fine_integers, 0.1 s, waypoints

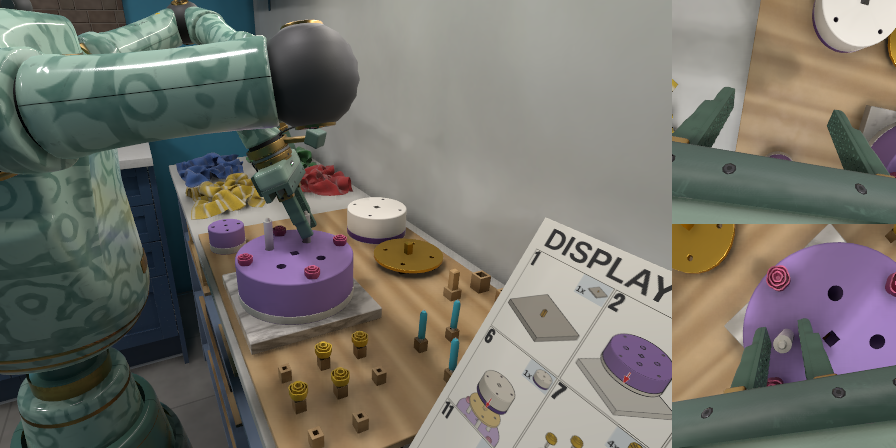R 420 -70 133, 36 -17 -92, -41 -91 1, 28. L 447 190 192, 34 3 -94, 9 -100 0, 91. Base. Camera 256 -721 431, 29 87 -40, 95 -32 -1
42006,-7029,13311,29220,-6332,6046,2785,44687,19033,19160,-30764,-1381,-5419,9100,0,0,0

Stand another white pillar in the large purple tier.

42006,-7029,14811,29286,-6355,6020,2785,44715,19060,19158,-30763,-1381,-5421,9100,26,0,1
